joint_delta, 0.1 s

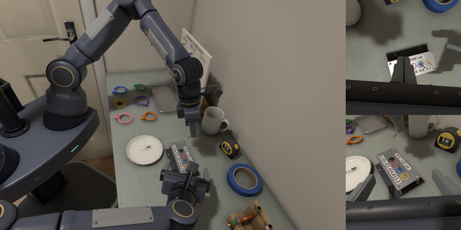R joints 0 81 40 49 3 61 86, 575 162 70, -23 85 -47, 96 27 0, 110. L joints 35 34 42 95 129 -53 55, 543 273 112, 27 -5 -96, 46 -87 18, 0. Torso joints 465. Camera 645 -166 591, -29 68 -67, 88 47 9

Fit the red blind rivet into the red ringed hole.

R500500500500500499500500 L476446482575423573564503
